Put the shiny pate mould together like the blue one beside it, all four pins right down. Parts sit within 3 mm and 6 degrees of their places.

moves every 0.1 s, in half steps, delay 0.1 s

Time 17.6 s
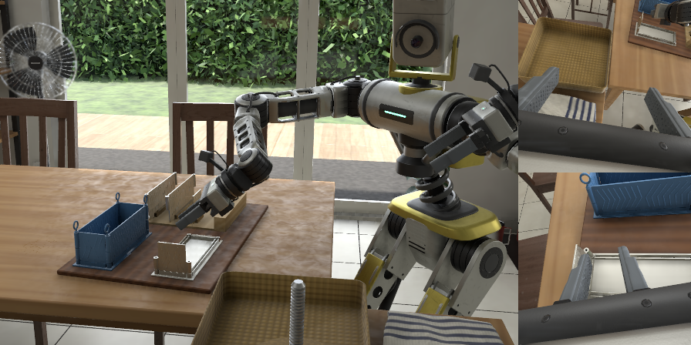C517 R457629578423564495494500600035e495577651 L575570501422562511517504598110e661593506

R500490577501462498500
R502492578501464498500
R503494576501464498500
R503496576501462498500
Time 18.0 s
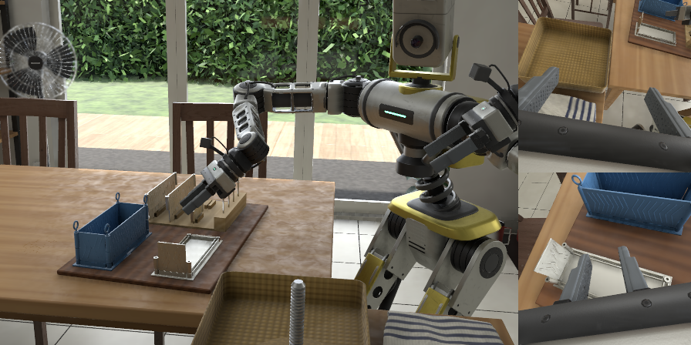C517 R458627595428564475467500594035e495574679 L575570501422562511517504598110e661593506

R502498578500462500500e542486620
R503502580500464500500e552486616
R503502579501464498500
R503502579501462498500
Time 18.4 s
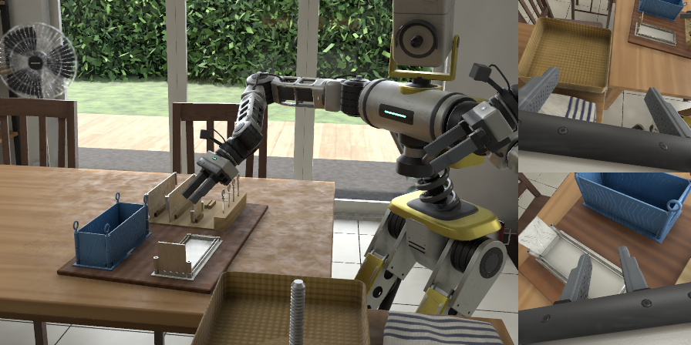C517 R458627612438565456442500582035e506571704 L575570501422562511517504598110e661593506

R504500577501462498500
R505500575500464500500
R504500568500468500500
R503500561502470501500
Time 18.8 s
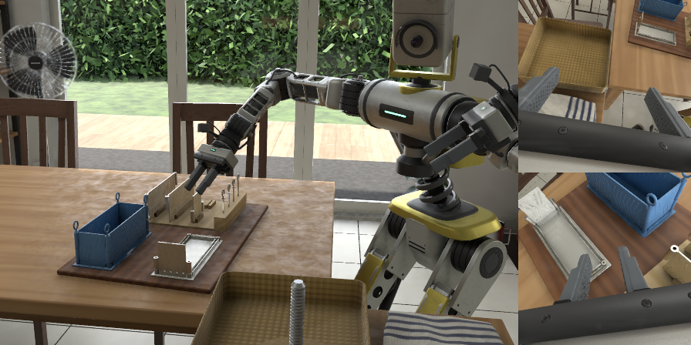C517 R459627628452565441423501564035e521571720 L575570501422562511517504598110e661593506

R505500557502472501500
R504500559502472501500
R504500559500472500500
R506502560501470498500
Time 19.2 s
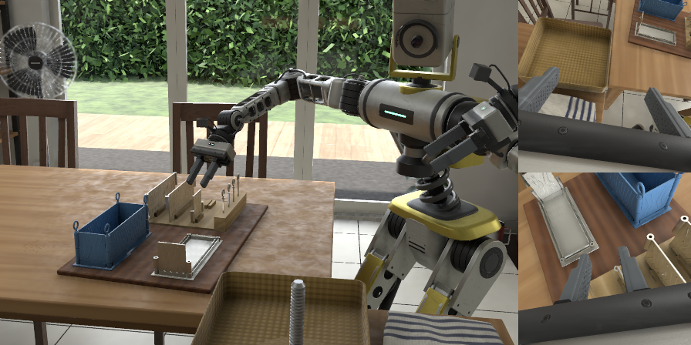C517 R460627641464565433412500548035e529573727 L575570501422562511517504598110e661593506

R508502565503468499500
R507500562500468500500
R505504551499474502500
R504510535499482502500
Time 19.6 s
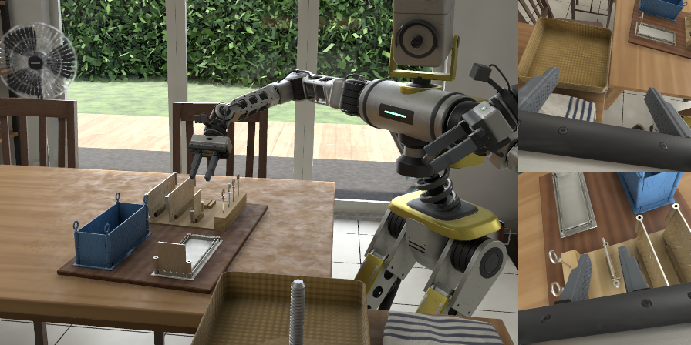C517 R461627654479566427404500528035e533573729 L575570501422562511517504598110e661593506

R504514520500490500500
R502512510500494500500
R501508503
R500506500
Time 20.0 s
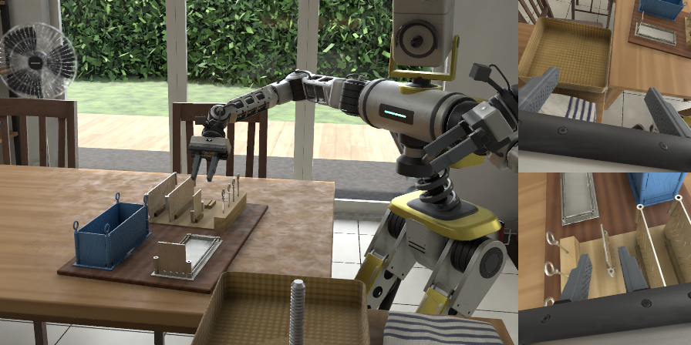C517 R461630657483565426403500522035e533573728 L575570501422562511517504598110e661593506

hold
hold
hold
R500502496
R498506490501500498492
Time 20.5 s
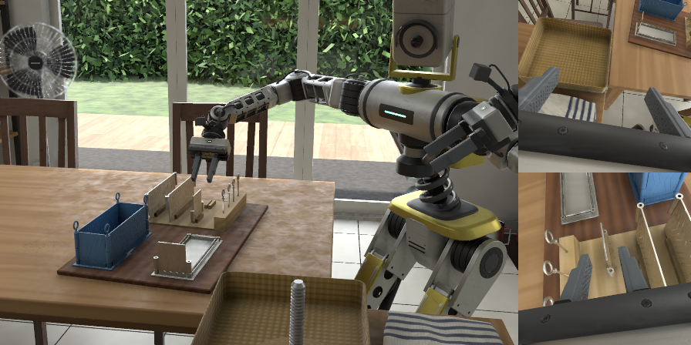C517 R461630657483565426403500523035e533573728 L575570501422562511517504598110e661593506

R495518478
R493528468502502501494
R491532463
R492530465500502500497
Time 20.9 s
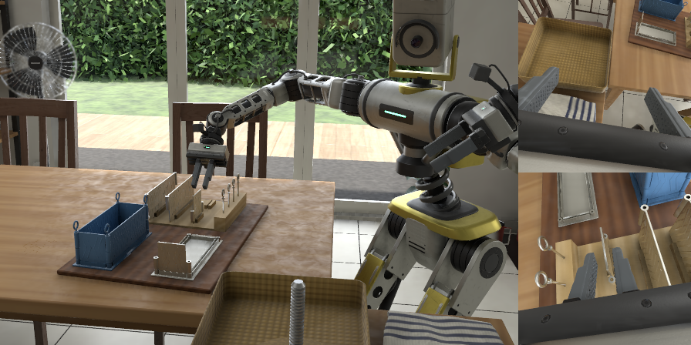C517 R460635650483566427403500523021e527573725 L575570501422562510517504598110e661593506

R493522472
R495514482500500500500
R497508492
R499504497
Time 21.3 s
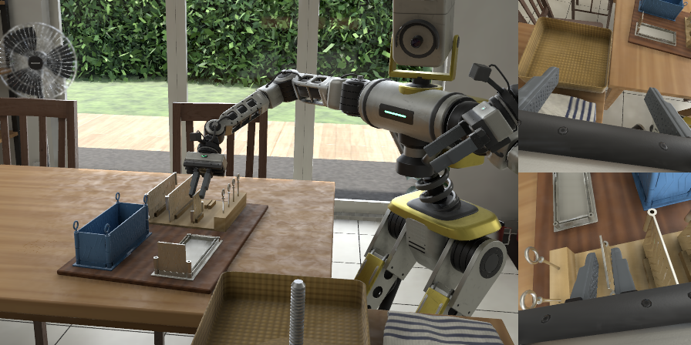C517 R459639646483566427403500523018e523573722 L575570501422562510517504598110e661593506

R501502498
hold
hold
R500500500500500500482
hold
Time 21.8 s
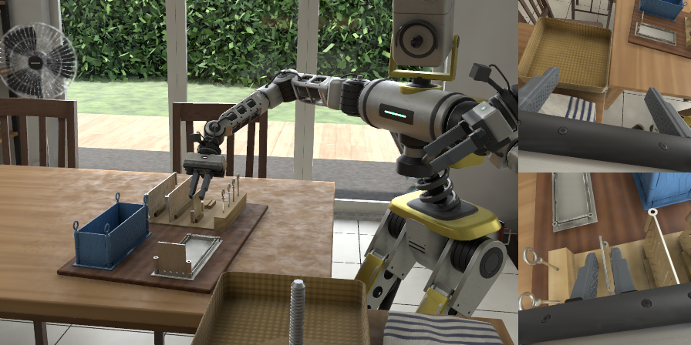C517 R459639646482566427403500523018e523573722 L575570501422562511517504598110e661593506

hold
hold
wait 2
R500494500
R500488500
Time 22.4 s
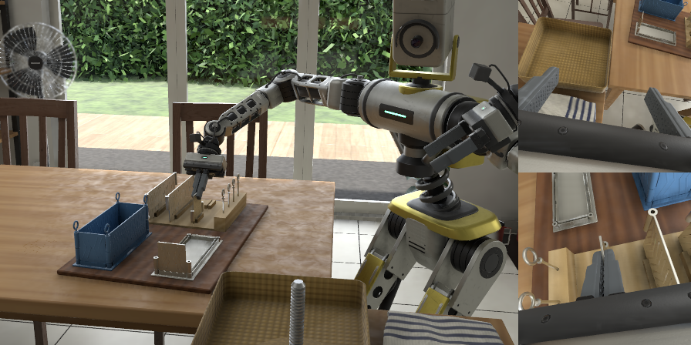C517 R459639646483566427403500523002e523573722 L575570501422562511517504598110e661593506

R500472500
R499458497500502500500
R500462491500510500500
R501476483500520500500
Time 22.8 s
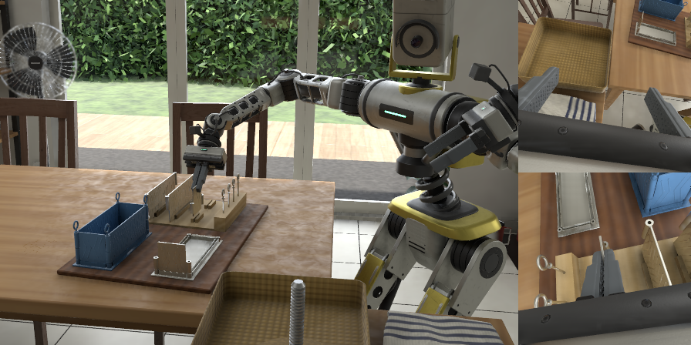C517 R459632645480566428404500526002e526572724 L575570501422562511517504598110e661593506

R503484475500528500500
R504484471500534500500
R505484469500536500500
R504486471500536500500
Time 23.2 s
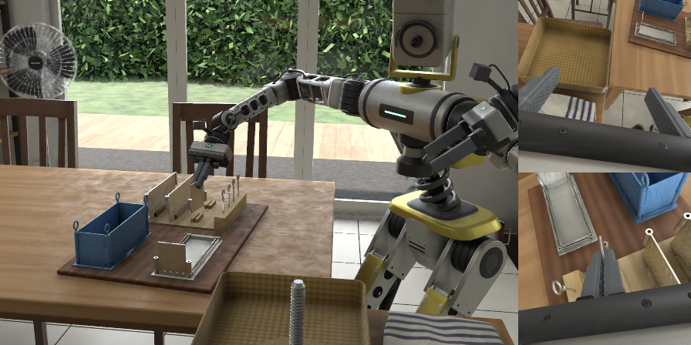C517 R460629639464567435412500548002e528572725 L575570501422562511517504598110e661593506

R503488470498534499500
R503490470498534499500
R504492471500536500500
R505494469500538500500
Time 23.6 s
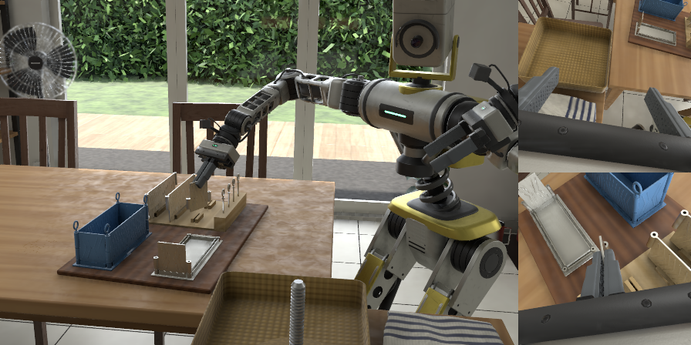C517 R461627633449567446427500568002e524572723 L575570501422562510517504598110e661593506

R503496469500540500500
R503498469500540500500e449490459
R504498467499540502500e446490449
R506496468497538501500e446490440
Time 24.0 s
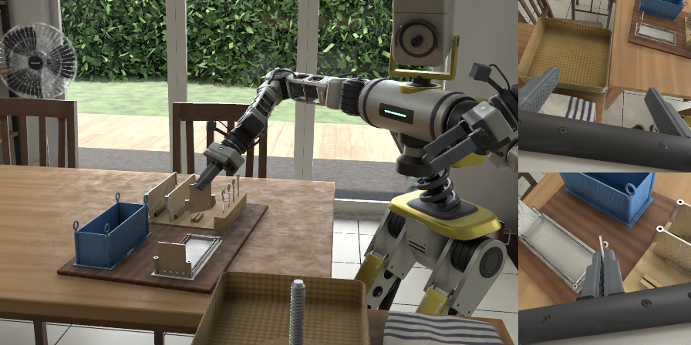C517 R462626626435566463449499586002e514570714 L575570501422562510517505598110e661593506

R508500468498538499500
R507502470500538500500
R508504468500538500500
R510504469500538500500
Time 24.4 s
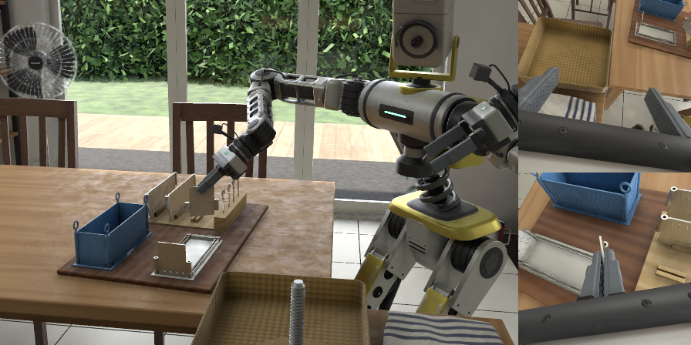C517 R464626619427566481475500597002e503570699 L575570501422562510517504598110e661593506

R510506469500538500500
R512508470500538500500
R511508472500538500500
R510508474500536500500
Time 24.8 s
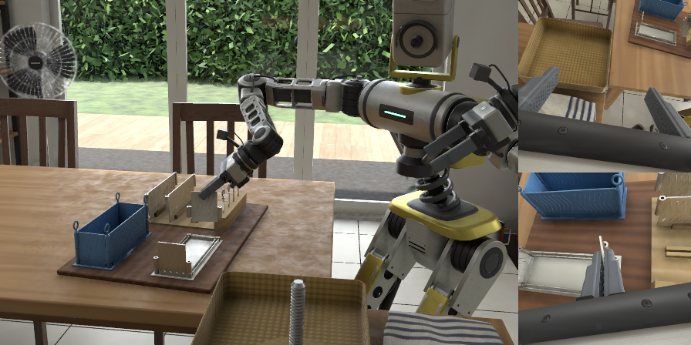C517 R466628613425566503503500600002e495572680 L575570501422562510517504598110e661593506

R508510477500530500500e488508431
R507514481500522500500e493506448
R506518487500514500500
R503520495500508500500
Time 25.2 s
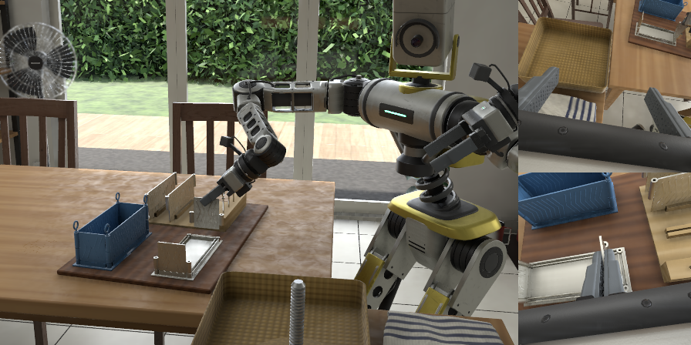C517 R468630608426566516521500598002e494574667 L575570501422562510517504598110e661593506

R501516498
R500508500
hold
hold
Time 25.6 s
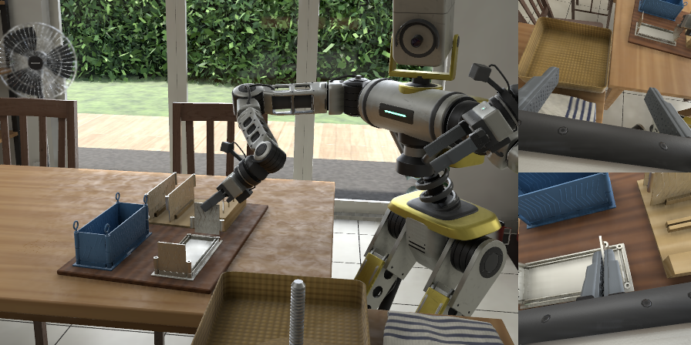C517 R468633608427566517522500597002e494575666 L575570501422562511517504598110e661593506

R498500504
R497502507
R491504520501502498500
R487508529
R487514527
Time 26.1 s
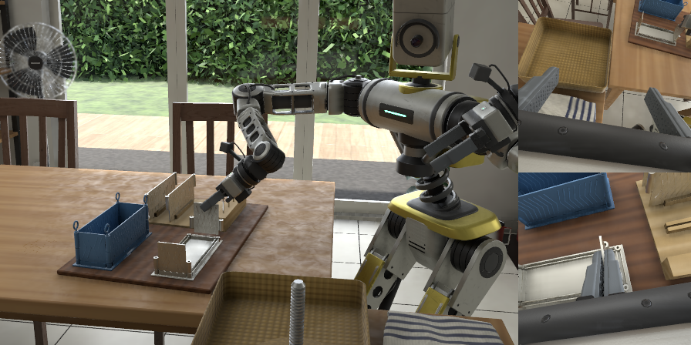C517 R466633611427566518523500597002e494576670 L575570501422562511517504598110e661593506

R491520520
R496522509
R498520504
R500518500
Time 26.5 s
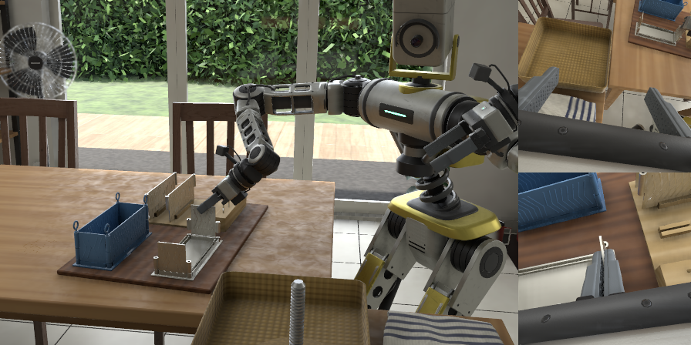C517 R465637615427566518523500597002e494577672 L575570501422562511517504598110e661593506

R500514500
R500508500
R500504500
hold
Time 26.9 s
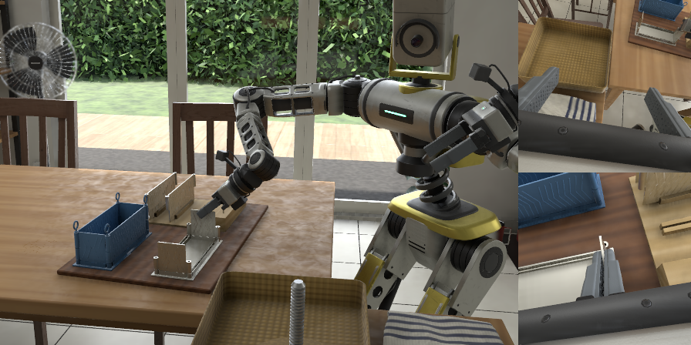C517 R465640615427566518523499597002e494578672 L575570501422562511517504598110e661593506

hold
R500500500
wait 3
R500500500500500500533
hold
hold
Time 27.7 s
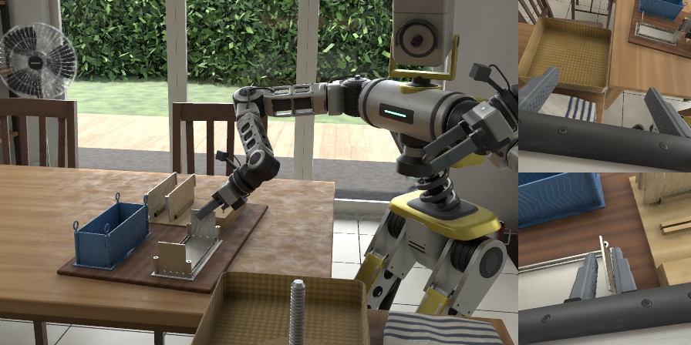C517 R465640615427566518523499597035e494578672 L575570501422562511517504598110e661593506

hold
hold
R503498499
R509490500498500499500
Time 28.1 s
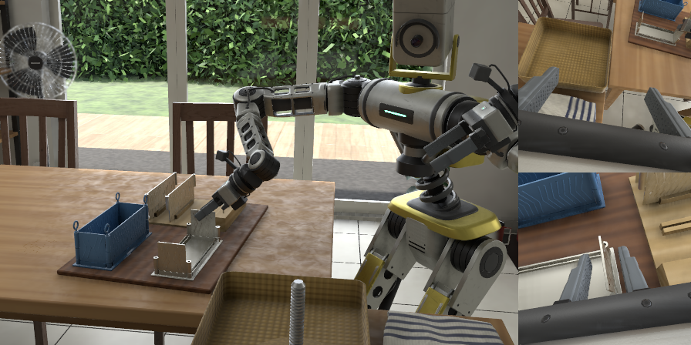C517 R465640615427566518523499597035e494578672 L575570501422562511517504598110e661593506

R521472498498498499500
R522458504500494500500
R513456515500486500500
R499460530500476500500
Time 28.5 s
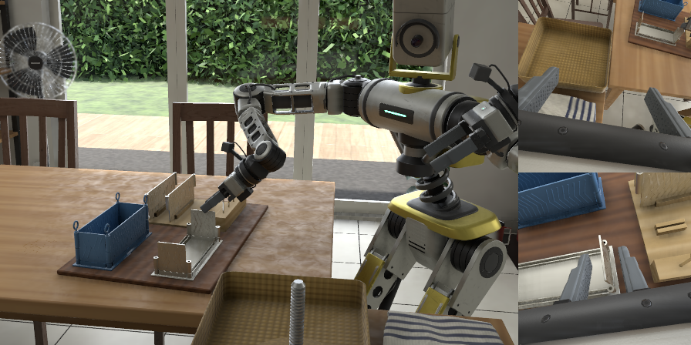C517 R469632616426566513518500598035e495575676 L575570501422562511517504598110e661593506

R489464543500468500500
R484466550501464503500
R483468552501464503500
R484472554499464502500
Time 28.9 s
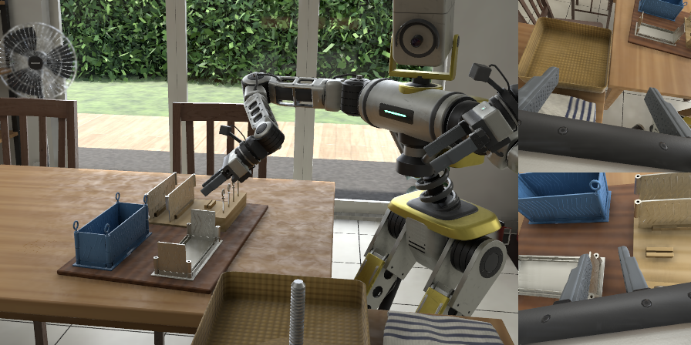C517 R466625626425566495493500600035e503570699 L575570501422562511517504598110e661593506

R484476554500462500500
R483480556500462500500
R483486556499462502500
R485492557499462502500
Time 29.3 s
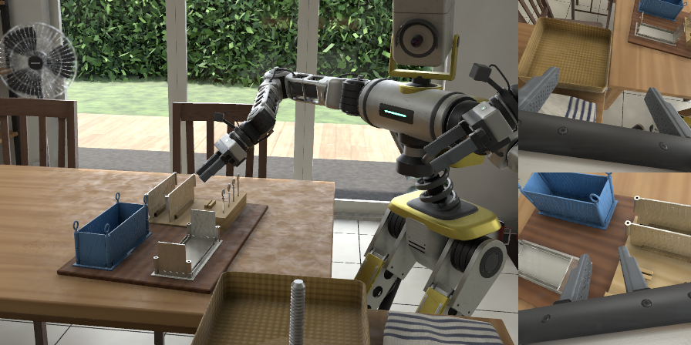C517 R462620638429565474465500594035e521571720 L575570501422562511517504598110e661593506

R484496559499462502500
R484498559499462502500
R485500557500464500500
R486500555500466500500
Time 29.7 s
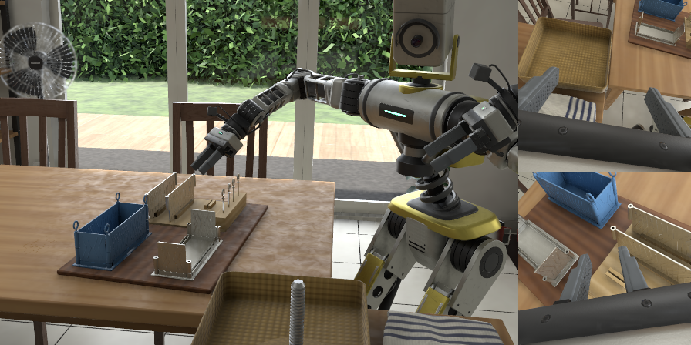C517 R458620652440565453439501579035e537573731 L575570501422562511517504598110e661593506

R487500553499466502500
R487500551499466502500
R487500553499466502500
R488500554499464502500
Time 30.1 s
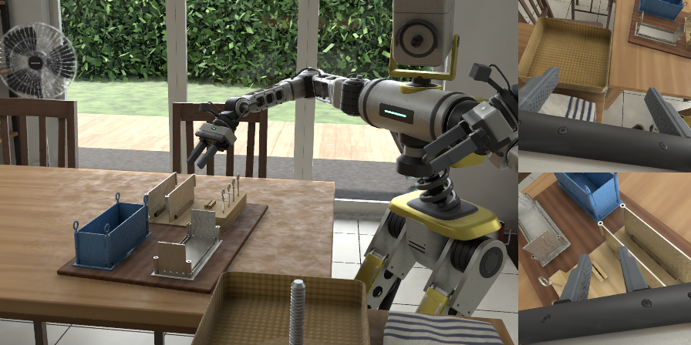C517 R456620662451564441424501565035e543573733 L575570501422562511517504598110e661593506

R489500557499462502500
R489500559499462502500
R489500559499462502500
R489500557500464500500
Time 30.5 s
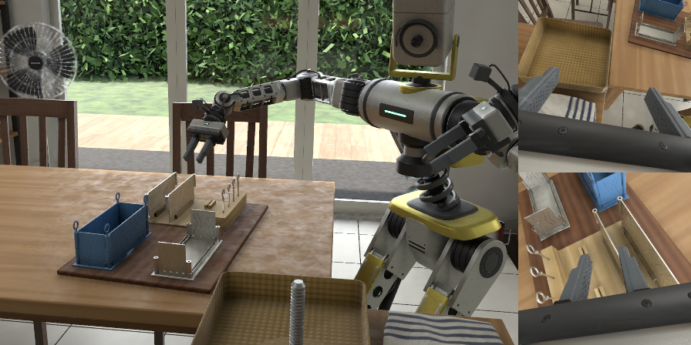C517 R453620675468563429409501542035e540574732 L575570501422562511517504598110e661593506

R491502549500470500500
R492504536499476502500
R495510524499484502500
R498514514500492500500
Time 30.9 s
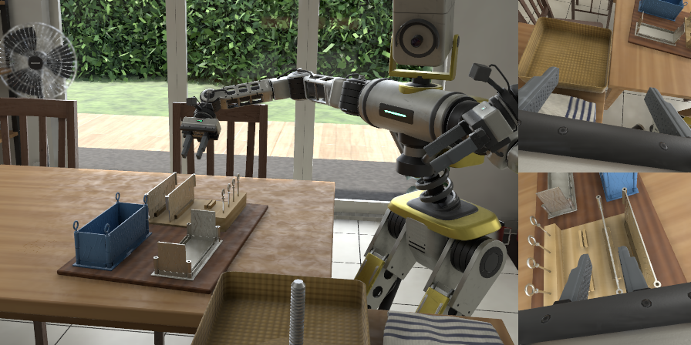C517 R451621684481562424403500524035e533573728 L575570501422562511517504598110e661593506

R498514508
hold
R500504500
hold
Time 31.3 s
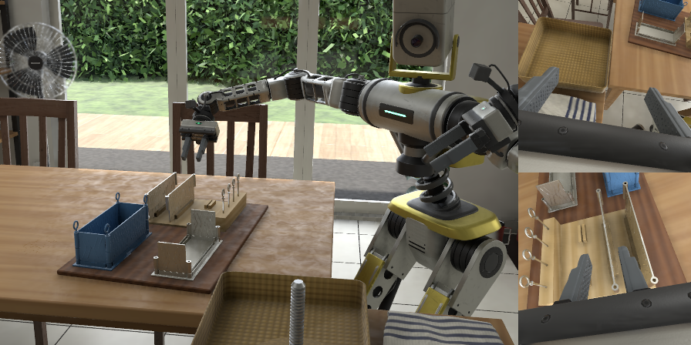C517 R451623684482562424403501523035e531573728 L575570501422562511517504598110e661593506

hold
hold
R500502496
R498508490500498500496
R493522472
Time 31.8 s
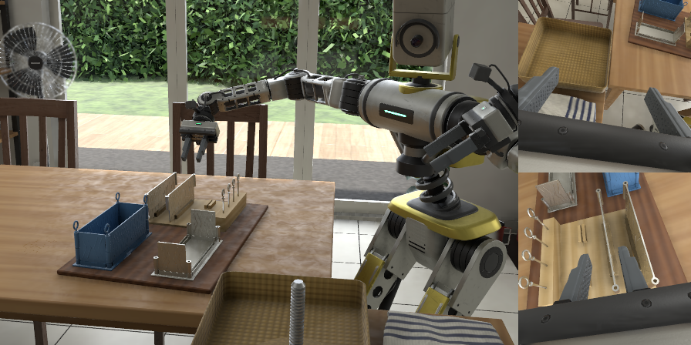C517 R451623683483562424403501523031e531573727 L575570501422562511517504598110e661593506

R488534455502500501496
R487544441
R485548436502500501495
R486546443
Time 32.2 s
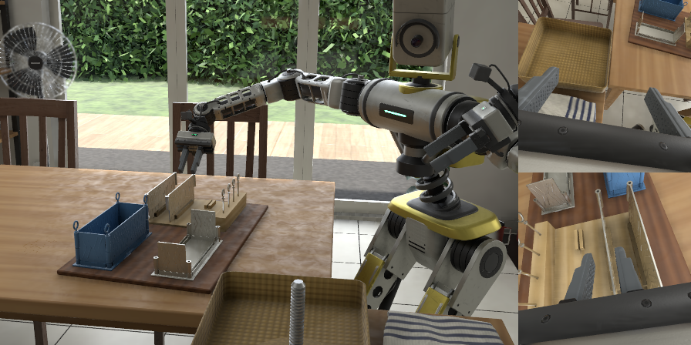C517 R448632672483563424403500523022e525572723 L575570501422562510517504598110e661593506

R490538454500500500496
R494526469
R496516480
R496508489
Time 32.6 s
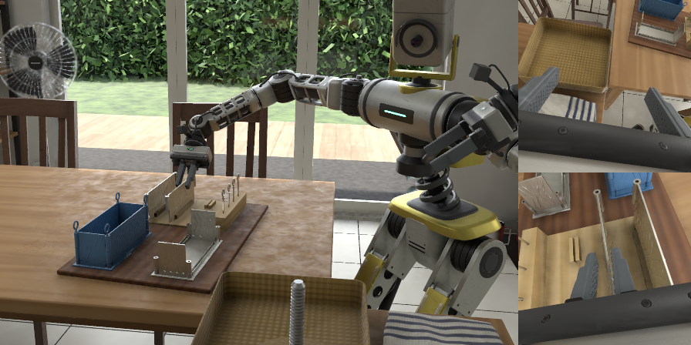C517 R447638664483563424403500522018e520573720 L575570501422562510517504598110e661593506

R498504495
hold
hold
R500500500500500500482
